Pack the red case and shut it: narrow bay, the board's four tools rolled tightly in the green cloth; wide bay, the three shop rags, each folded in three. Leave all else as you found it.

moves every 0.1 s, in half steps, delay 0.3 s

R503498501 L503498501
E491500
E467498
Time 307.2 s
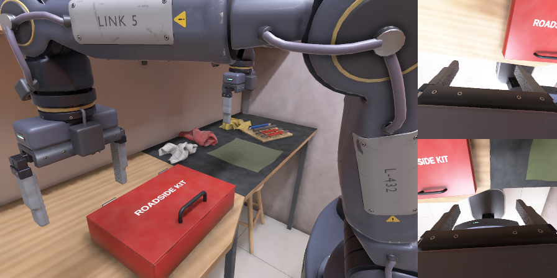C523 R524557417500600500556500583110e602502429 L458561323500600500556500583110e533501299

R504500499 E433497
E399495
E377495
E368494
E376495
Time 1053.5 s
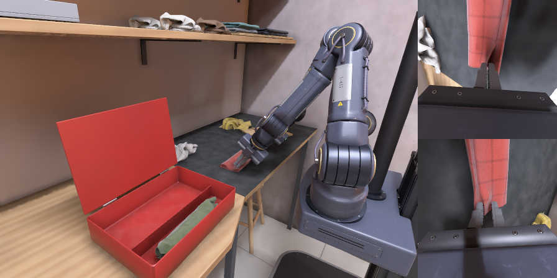C523 R566619504454583531431445547016e627501502 L532618457454583531568556453009e601505428

R507502493488500482500 L507502493488500482500
R503502498488500482500 L505500497488500482500
R500502500488500482500 L504500499488500482500
R498502504488500482500 L503500501488500482500
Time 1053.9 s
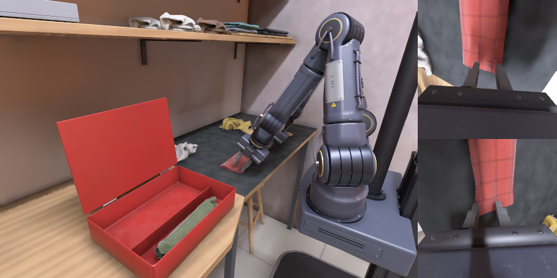C523 R568619503462589526426454550031e628500500 L534620456462589526573546450030e585498417

R498502504488500482503 L501502502489500481503
R499502503491500487500 L502502503494500487500
L503500501496500493500
hold
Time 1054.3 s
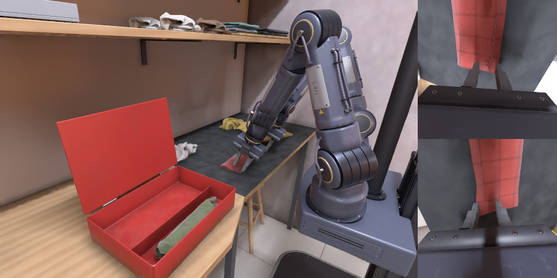C523 R567620503474595518422469554031e628501502 L535620455474595517578531446030e565498405

hold
hold
hold
hold
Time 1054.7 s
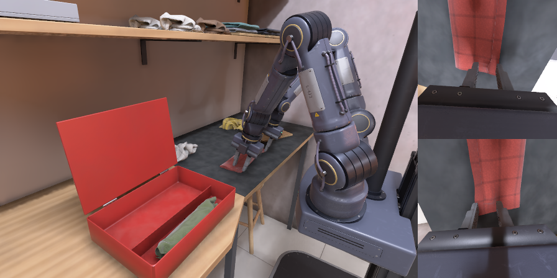C523 R567620504480597514420476555034e628503505 L535620456480597513580524445033e560500404

R503498498497500495505 L503500498497500495505
R507498496493500490510 L505498497494500492511
R508498494492500488500 L506498494492500488500
R507498493492500488500 L507498493492500488500
R504504495 L505504497
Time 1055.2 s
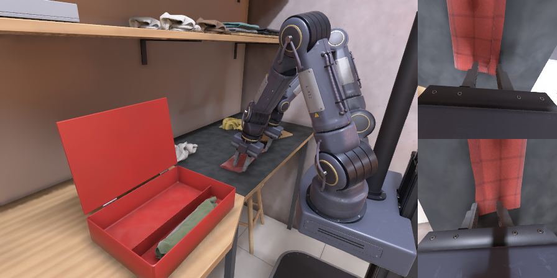C523 R567620504482598512419478555034e628503505 L535620456482598512581521445033e559500404

R502508496 L503508498
R503512498 L502510499
R502510499500500500494 L502510499500500500494
R498506501 L498508501
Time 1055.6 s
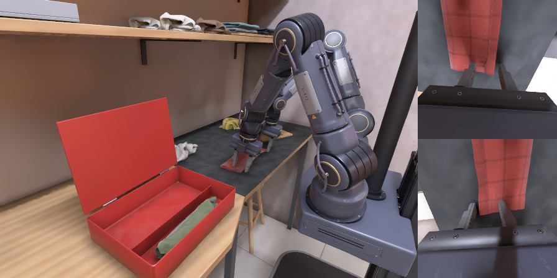C523 R568621503489599508418486556044e627504508 L536621455488599508582514444044e556501403

R495502503500500500488 L497502502500500500487
R495500503 L495500503
R495500503500500500492 L495500503500500500493
R495500503 L495500503
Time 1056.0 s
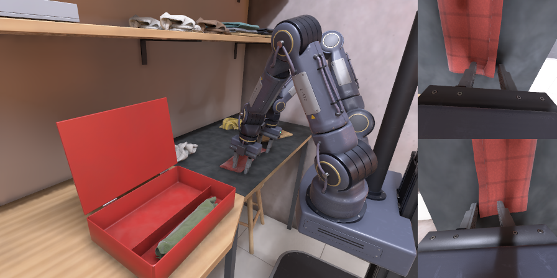C523 R568623503489599508418486556032e625505508 L536623455488599508582514444034e555502405

R495500503500500500494 L495500503500500500494
R495500503 L495500503
R495504503501500502494 L495500503500500500494
R495502503 L494500502
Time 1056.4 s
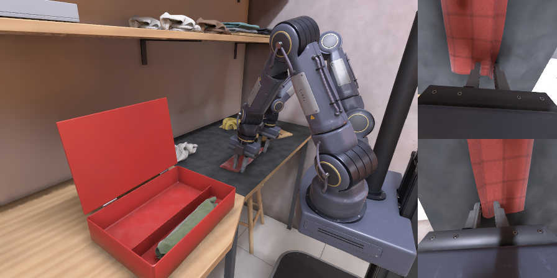C523 R567623504489599508418487556020e624506509 L535623456488599508582514444018e554503405

R495500503500500500497 L494500502500500500497
R493500504 L495500503
R495502503500500500497 L495502503500500500497
R497502502 L497502502
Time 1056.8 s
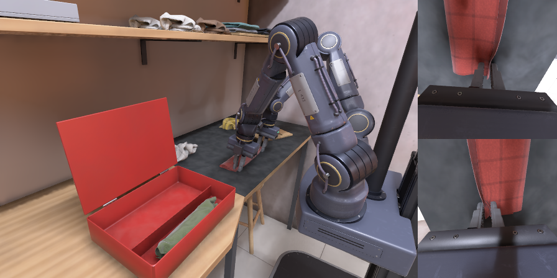C523 R566623505489599508418486556011e624506509 L533623457489599507582514444010e553503406

R495502503 L495502503
R493502504 L495502503
L495502503
R497502502
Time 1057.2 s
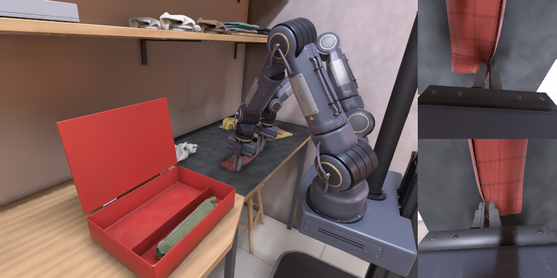C523 R565623505489599508418486556006e623507509 L533623457489599507582513444007e553504406

hold
L497502499
hold
hold
hold
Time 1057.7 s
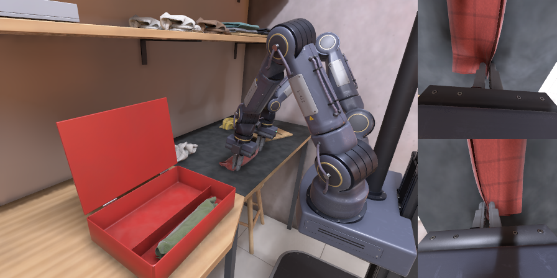C523 R564623506489599508418486556006e623507510 L532623458489599507582513444007e552504406

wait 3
R500484500 L498484501
R500464500 L498464501
R502452499500500500495 L502452499
R503448498 L502448496501500502495
R502442496501500502500 L499442496
R499436496502500503500 L499436496501500502500
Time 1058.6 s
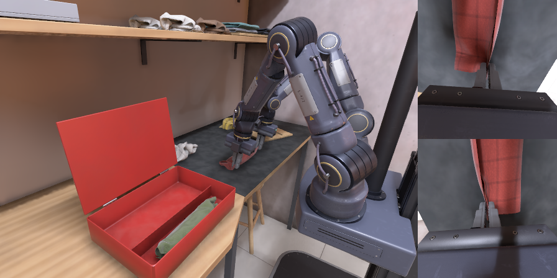C523 R564620506489599508418486556005e625506509 L531620458489599507582513444004e553503404

R497426492502500503500 L498428494502500503500
R496422491502500503500 L499424491503500505500
R496422491503500505500 L498422489503500505500
R497422492503500505500 L496420491503500505500
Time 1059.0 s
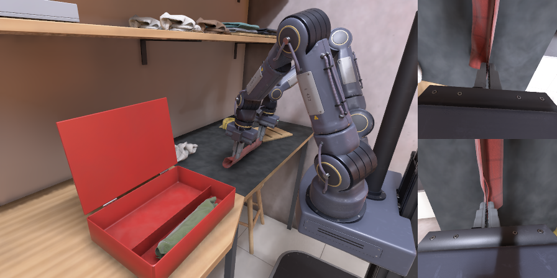C523 R564608505488599508418485556003e633502506 L531608458488599508582515444003e557499396

R498422489503500505500 L497422492502500503500
R496426491 L497426492502500503500
R498454494501500502500 L498454494502500503500
R501482497501500502500
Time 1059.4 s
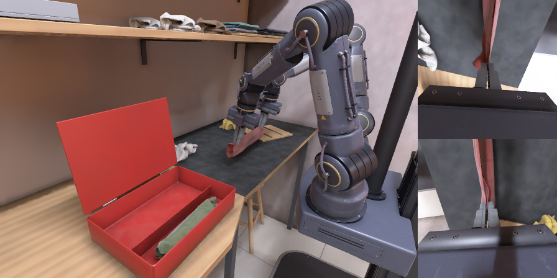C523 R563592504485598510419482555003e642499502 L531592456485598511581519444003e562496385

hold
hold
hold
R502500499
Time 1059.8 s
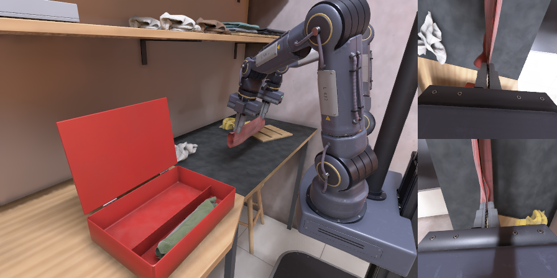C523 R563582503483598511419480555003e646497499 L530582455483598512581521445003e565495380

L502498499
R501502502
hold
hold
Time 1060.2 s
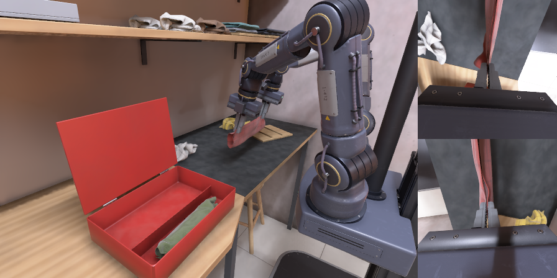C523 R563582503483598512419479555003e646497499 L530582455483598512581521445003e565495380

hold
hold
B500507500
B500522500
B500538500
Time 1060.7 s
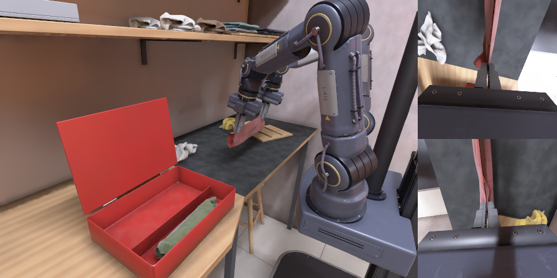C523 R563582503483598512419479555003e646497499 L530582455483598512581521445003e565495380

R496496491 B500548499
B500551499
B500545500
B500533500
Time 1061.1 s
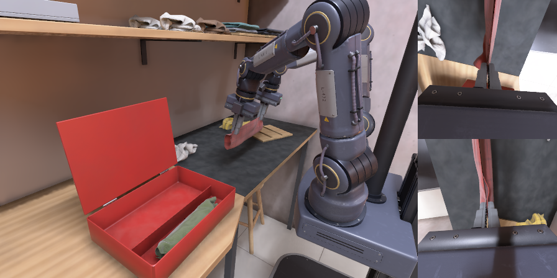C523 R558582497483598511419479555003e641498492 L526582449483598511581521444003e560495373

B500515500
hold
hold
hold
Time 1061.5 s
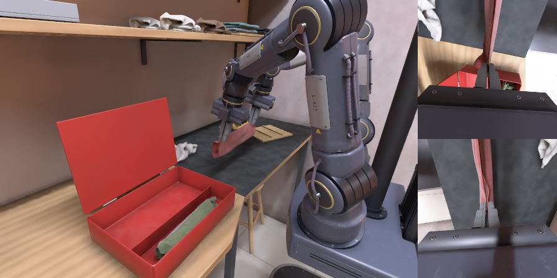C523 R547582480483598512419479555003e631497477 L515582432483598512581521445003e550495358

hold
hold
hold
hold
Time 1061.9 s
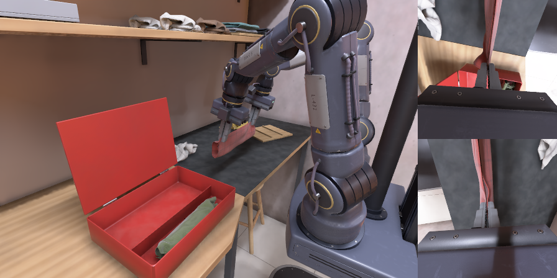C523 R548582480483598512419479555003e631497476 L515582433483598512581521444003e549495357

R477498465501500502500 L477498465501500502500
R450498433502500503500 L450500433502500503500
R434500412505500504500 L434500412503500505500
R436500415503500505500 L437500414503500505500
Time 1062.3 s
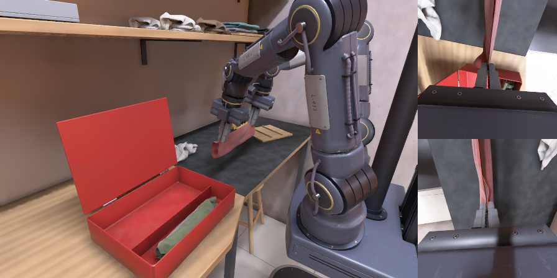C523 R547582480483598512419479555003e631497476 L515582432483598512580521444003e549495357

R440498418502500506500 L439498416503500505500
R439498416502500506500 L439498416502500506500
R439500416503500505500 L437498417502500506500
R439500420503500505500 L438498419503498505500
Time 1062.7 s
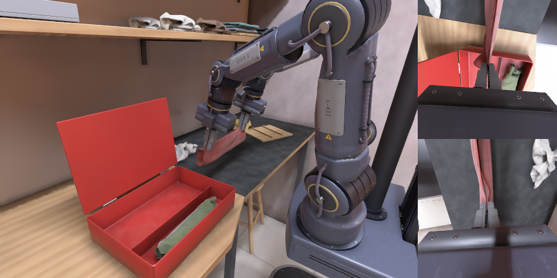C523 R536582465481597514420476555003e618499476 L503582417481597514580524445003e552496347

R438498419503500505500 L438498419503498505500
R437498417503500505500 L437500417502500506500
R438500419502498506500 L438500419502500506500
R438500419502498506500 L438498419503500505500
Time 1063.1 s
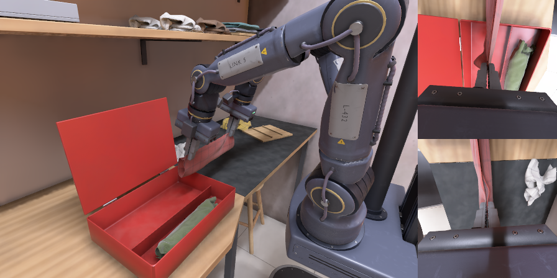C523 R521582446478596516421473555003e602501471 L488582398477596516579528446003e556496341

R441498419502500506500 L440498418503500505500
R439500420503500505500 L439500420
R440504432504500507500 L440504432502500506500
R439510445504500507500 L439508445503500508500
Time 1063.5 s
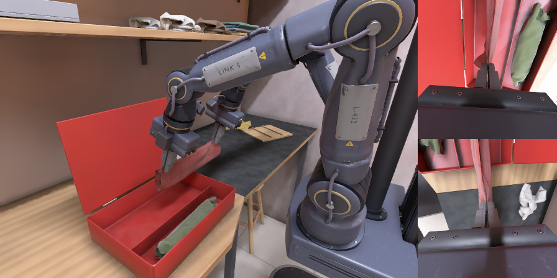C523 R507582428475595517421469554003e588506460 L475582381474595518578531446003e556496339

R440516465503500508500 L439514464503498508500
R442522481503500508500 L442522481504498507500
R447530493503500508500 L448530494503500505500
R456536499503500505500 L457536500503500505500
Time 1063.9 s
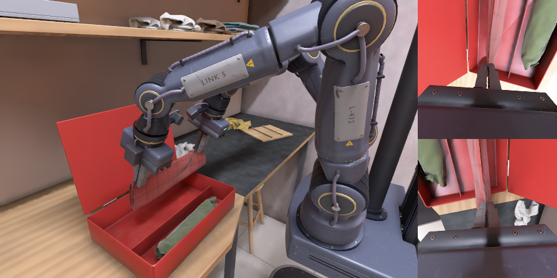C523 R494584415472594520423465553003e575513448 L461584367471594520577535447003e550497342

R468542507503500505500 L468542507502500506500
R478548510 L478548510
R485550513 L486548512502500503500
R486548512502500503500 L488548511
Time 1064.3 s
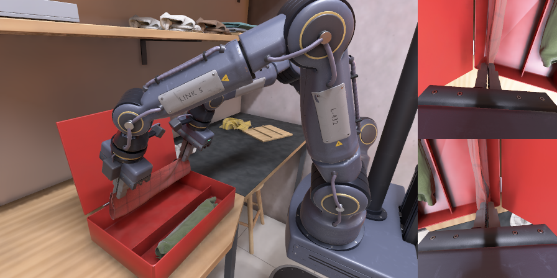C523 R483591413468592522424461552003e568521441 L450591366468592522576539448003e540500345

R493530507 L493528507
hold
L503496501
hold
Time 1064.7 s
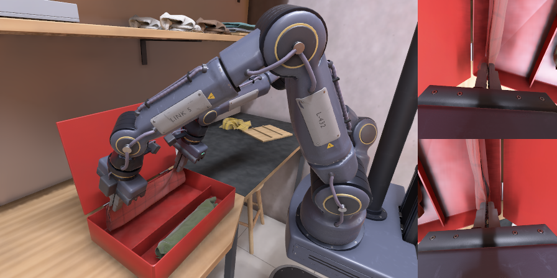C523 R479601415467591524425459552003e564526441 L447602368467591523576540448003e533504347

hold
hold
R504498502
R504496502 L504498502
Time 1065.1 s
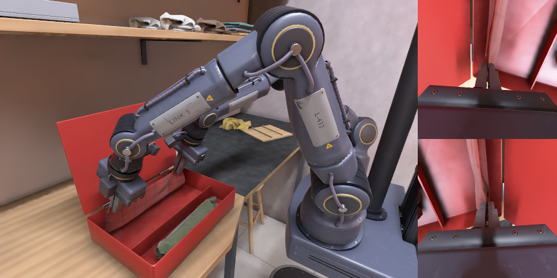C523 R479602416467591524425459552003e563526440 L446602368467591523575541448003e532505348

hold
hold
L501496502
hold
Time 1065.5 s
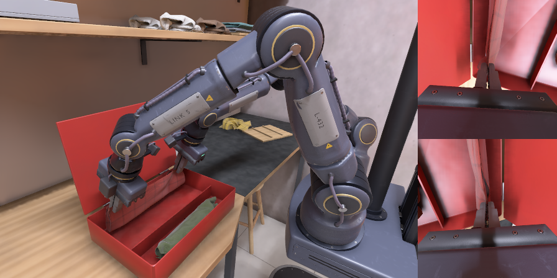C523 R479602416467591524425459552003e564526441 L447602368467591523575541448003e532505348

hold
hold
hold
hold
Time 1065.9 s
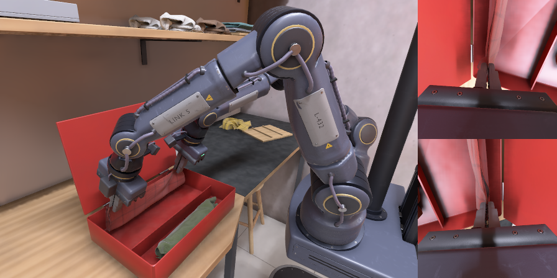C523 R479602416467591524425459552003e564526441 L446602368467591523575541449003e532505348

R499510503 L501510502
R498524504 L499524503
R499530503 L499530503
R504530499 L503528501
R509526496 L509526496
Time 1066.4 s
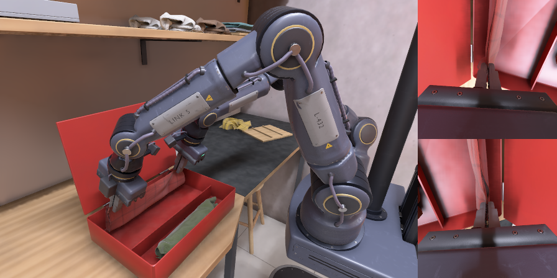C523 R479602416467591524425459552003e563526441 L446602368467591523575541448003e531505348

R514526493e494508506 L516526492
R521524488e498504504 L521524488
R524524486e501500497 L523522487
R526522485e503498491 L525522483
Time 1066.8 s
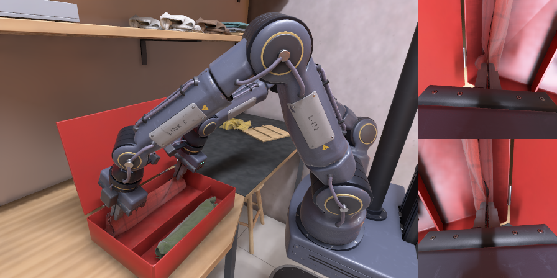C523 R479609416467591524425459552003e562528440 L446609368467591523575541448003e528507348

R526522485e502498492 L525522483
R524520486e502498492 L524520486
R523518487e502498492 L523518487
R523518487e503500491 L523518484
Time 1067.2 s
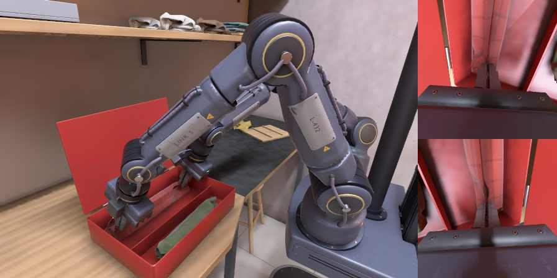C523 R483614413466591524425459552003e562528440 L451614365467591523575541448003e528507346

R523518487e503500491 L523516487
R516510492e501500494 L516510492
R509510496499498498500e499502498
hold
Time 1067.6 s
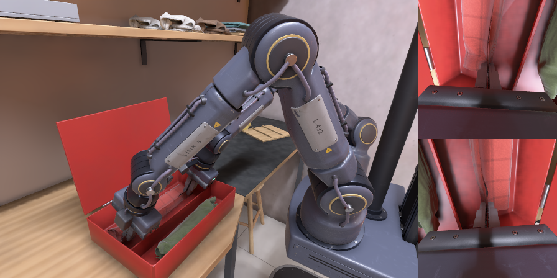C523 R488619410466591524425459552003e563528438 L455619362466591523575541448003e528508343

hold
hold
hold
R499504506500502500510 L499496503500500500510
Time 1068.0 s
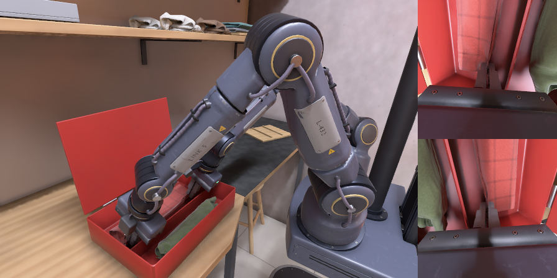C523 R490619408466591523424459551003e563527437 L457620361467591523575541449003e529508342

R497500507 L498494504
R496498508 L495494503
R497496507500500500517 L495496503498500501517
R498496504 L496494505
R499488503500500500503 L499490503
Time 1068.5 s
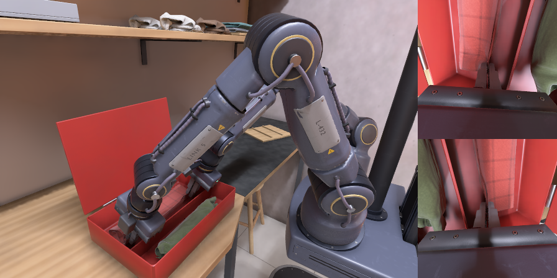C523 R489619409466591523425459552003e563527437 L457620361467591523575541448003e529508342

R504478499 L506478498
R511468495 L513468494500500500503
R514462493 L514462493
R514462493 L514462493
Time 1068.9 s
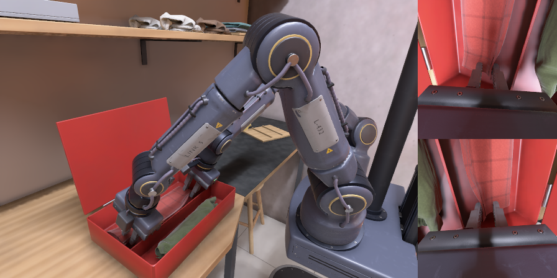C523 R488618409467591523425459552021e563527438 L455619362466591523575541448020e529508343

R514462493 L514462493
R513462491499500498503 L514460493
R513456491497500495500 L514454495497500495500
R511450495493500490505 L513446498492500488503
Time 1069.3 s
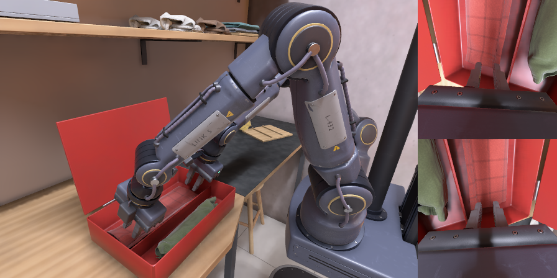C523 R491610408467591523425459552021e566523438 L458611360467591523575541448023e534504343

R511444498489500483500 L514440503489500483500
R508442497485500481500 L514440503488500482500
R506462498489500488500 L510462501491498487500e505494514
R504488499497500495500
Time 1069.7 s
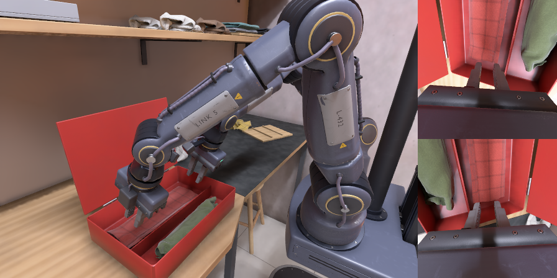C523 R493601406471594520423465553026e568520440 L461601359471594520577535447023e541501342

L504498499499500498500
R503500501
hold
hold
